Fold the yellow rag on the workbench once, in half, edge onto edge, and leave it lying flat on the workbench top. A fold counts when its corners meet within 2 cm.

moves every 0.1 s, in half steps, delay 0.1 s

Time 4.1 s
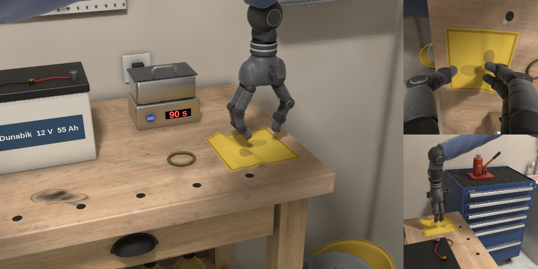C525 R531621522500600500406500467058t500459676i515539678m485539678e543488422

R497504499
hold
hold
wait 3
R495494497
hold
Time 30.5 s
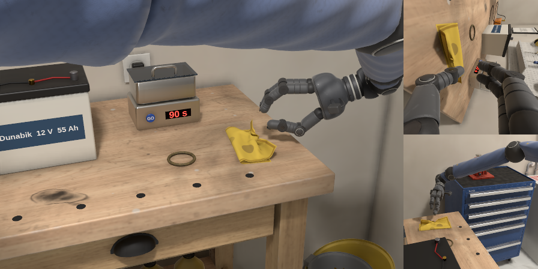C525 R540611524410543512458410506030t500473677i515526678m485526678e556518408

R511446501495500464500
R502454499496498468500
R497468499496500474500i500501500
R497482499498500486500
Rm500501500
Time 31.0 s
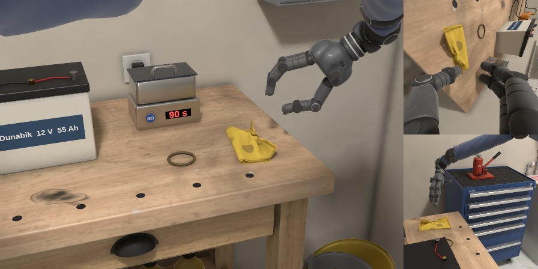C525 R543601524426566512435425510040t500468677i515531678m485530678e557493407

hold
R497496499
R495496497499500498500t500504500i500496500m500496500
R493496498499498496500t500510500i500495500m500490500
R491498499498496494500t500505500i500495500
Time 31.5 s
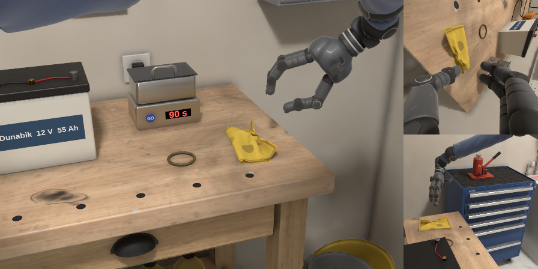C525 R543602524427567511433426510036t500470677i515529678m485529678e556492408

R489502499498494486500t500505500i500495500m500496500
R485504498498492480500t500503500i500495500m500497500
R480504498499490475500t500501500i500499500m500499500
R480508496497488471500t500504499i500497499m500496499e456468541
R479508498497486471500t500502500i500498500m500499500e456470541
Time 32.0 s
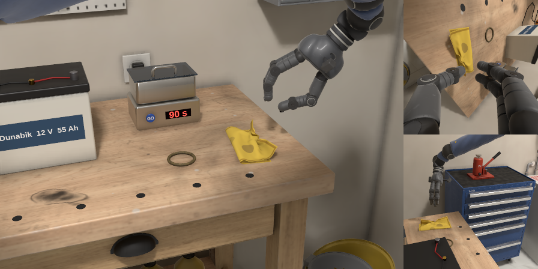C525 R540604524438578505422438505022t500477677i515523678m485521678e549482415

R478512496499488469500t500505498i500496499m500497499e454472539
R478514496499488469500t500499501i500499501m500501501e457478536
R478514496499488469500e457484536
R477516494499490469500t500498501e460488533
R475516495501490468500e465488528
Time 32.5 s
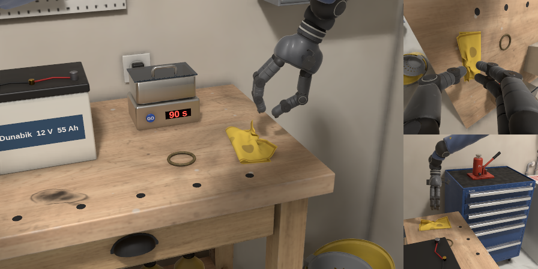C525 R536609523462593498408462496020t500478677i515521678m485520678e540473422

R476518497503490468500e467494527
R476520497501490470500e468502527
R478520496502492472500e475508522
R480516496503494476500e483512518
R484512496501494483500e489516512
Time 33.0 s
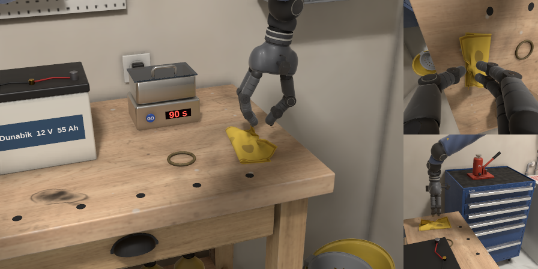C525 R531615522489599498401489488020t500478677i515521679m485520678e534470426

R491506497501496489500e493518511
hold
hold
hold
Ri500498500m500499500
R498500501t500504499i500496499m500497499
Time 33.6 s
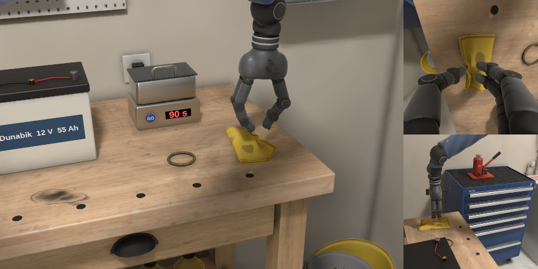C525 R530616522495600499401495485020t500478677i515520679m485520678e534471426

R501504504501498502500t500502500i500498500m500498500e502526506
R503506503501496502500t500504499i500497499m500497499e506532505
R504508501501496502500t500500501i500500499m500499500e504530505
R502508499i500501500e504532505
R499508498501496502500t500499500i500501500e504532505
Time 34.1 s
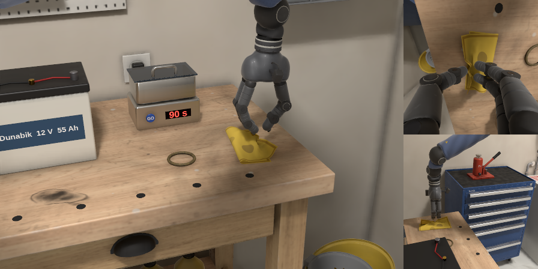C525 R531619523494600499402493483014t500481677i515518678m485518678e535476426

R499506498e502528506
R497506499501496502500e500526506
R497508497499496503500e502534506
R497510497498496501500e500532506
R497510499500496500500e501528504
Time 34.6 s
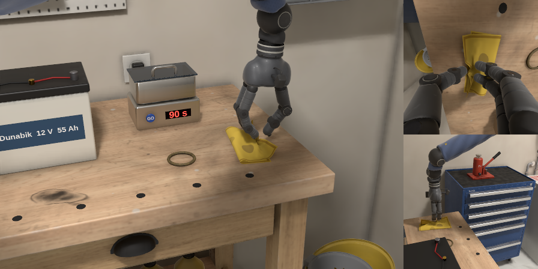C525 R531622523492600498403491479015t500481676i515518678m485518678e537481426

R496506499500496500500e501528504
R495508497e501530504
R491506499e499526504
R489506497e499526504
R489504497e499526504
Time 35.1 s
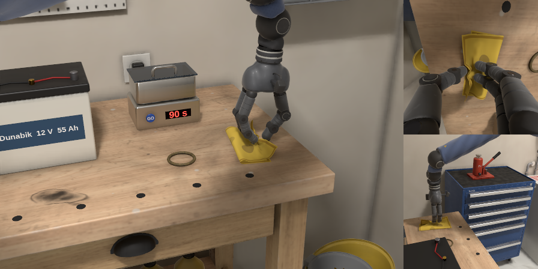C525 R530625523492600498403491477015t500480676i515518678m485518678e539486425

R491506497e499528504
R489504497e503526501
R489502497e503526501
R489502499e503522501
R493502498e497524505
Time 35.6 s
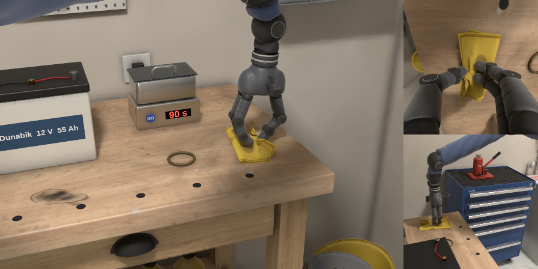C525 R528627522492600498403491477015t500480676i515518678m485518678e540491424

R495502497e497524505
R497502499e495520506
R496504499
R497496499
Rt500499501
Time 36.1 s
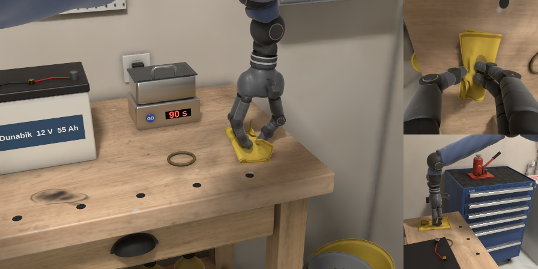C525 R528627522492600498403492477014t500481676i515518678m485518678e541493424

hold
hold
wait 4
R496498499
R495500497501500497500
R495502497503500495500
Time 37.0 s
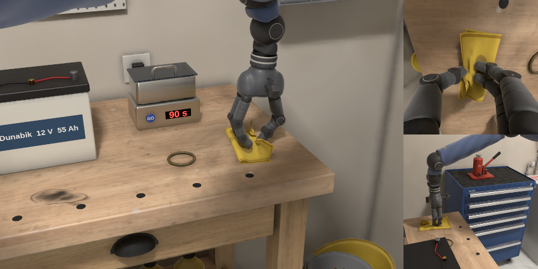C525 R528627522492600498403492477015t500481677i515518678m485518678e541493424

hold
Rt500497500i500502500m500503500
R495500497
R493500498t500494500i500504500m500504500
R491502499501500497500t500494501m500503500
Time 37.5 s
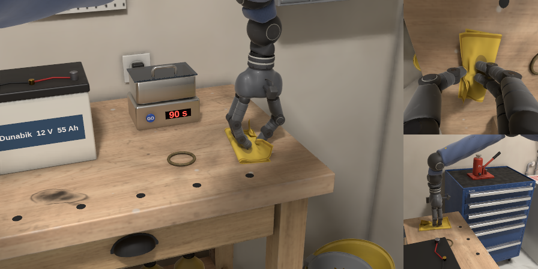C525 R527628522494600499403494477019t500479676i515520678m485521678e541492424

R491502497t500492501i500505500m500504500
R492500496t500492501
R493500498t500491501i500505500m500505500
R493502498t500492501
R492502496499500498500t500491501i500503500m500504500
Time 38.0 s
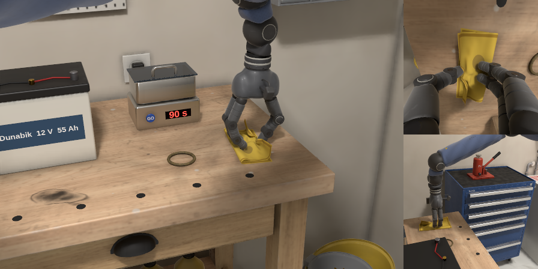C525 R526628522495600499403495477033t500471676i515526678m485526678e541492424

R492502496i500502500
Rt500494502
R497500499t500497501i500499500m500499500
Rt500504499i500496499m500496499
Rt500508498i500493498m500493498
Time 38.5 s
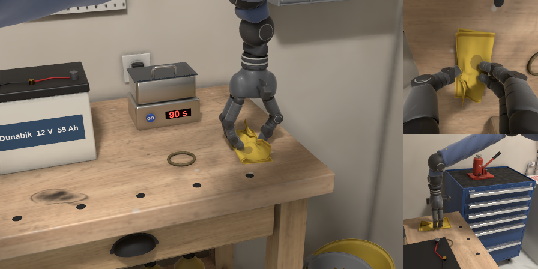C525 R525628522496600499403496477037t500468676i515527678m485527678e541492424

Rt500509498i500493498m500493498
Rt500507499i500495499m500495499
Rt500503500i500498500
Rt500499501i500500501m500500501
R497498499
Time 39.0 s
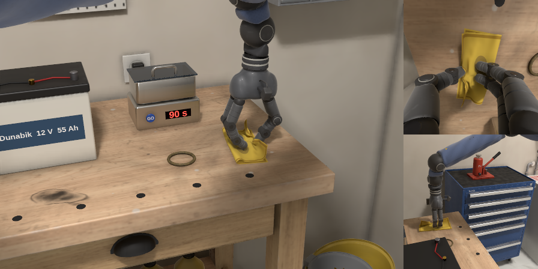C525 R525628521496600499403496477023t500476675i515521677m485521677e541492424

Rt500498501i500501501m500501501
Rt500497502
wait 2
R499494498i500501501m500501501
R502488499501498502500t500498501i500502501m500502501
R508486500i500502501m500502501
R513486496499496503500i500502500m500502500
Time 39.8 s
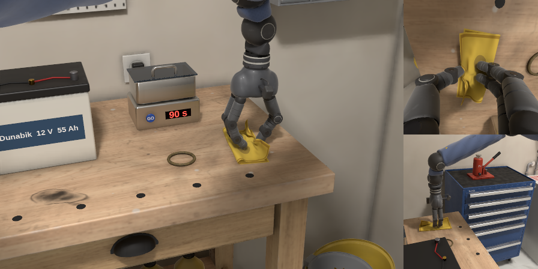C525 R526626522495600499403495476026t500474676i515523678m485523678e542491423

R517488486499494503500
R522492476501492502500
R521496466500490500500
R519500459500490500500
R508500464500490500500
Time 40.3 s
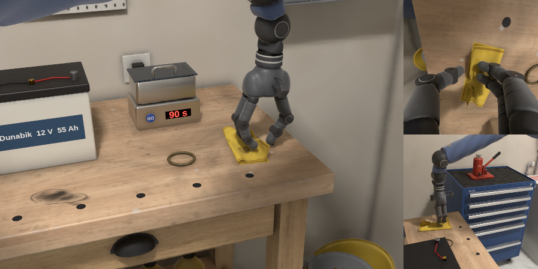C525 R532625515494600499405494468028t500474676i515524678m485524678e548489418

R502500472500492500500
R497500484
R497500490
R497498497
hold
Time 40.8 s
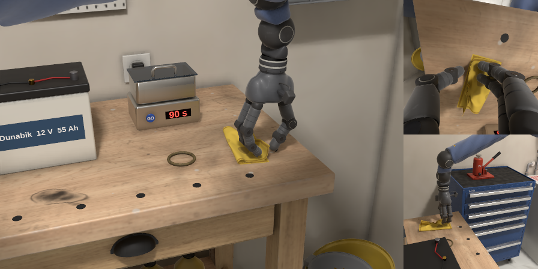C525 R533626510494600498406494465028t500474676i515524678m485525678e550488415

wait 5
R498498501
hold
hold
Rt500501500i500498500m500498500
R495496497t500502500
R495494497t500501500i500499500m500499500
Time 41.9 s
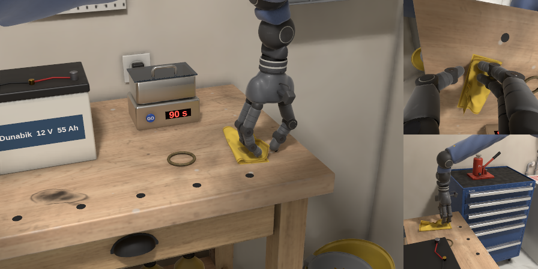C525 R533626511494600498406494465026t500475676i515524678m485524678e550488415

R495496497498500501500i500499500m500499500
R493498498t500504499i500497499m500497499
R491498497t500504500i500495500m500495500
R491498497t500504500e492500509
R492498496t500501500i500499500m500499500e492500509
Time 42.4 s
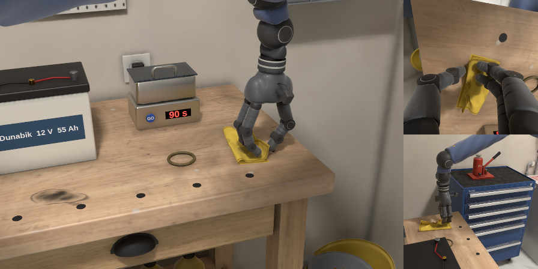C525 R531626510494600497406493465018t500479676i515520678m485520678e549488416

R491498497i500499500m500499500e495506506
R490498495t500502500i500498500m500498500
R490498495t500505499i500496499m500496499
R490498495t500509497i500493498m500493498
R491500497t500499501i500501501m500501501
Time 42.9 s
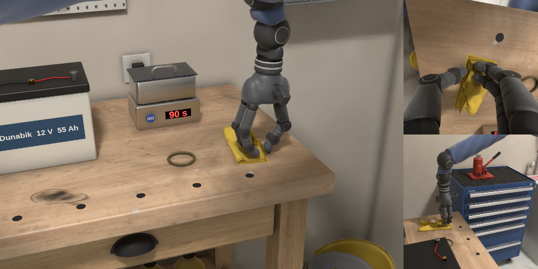C525 R529627509494600497407493465011t500483676i515516677m485516677e549488415

R493500498i500503501m500503501
R496502499
R497502499
R497502499
R497496499
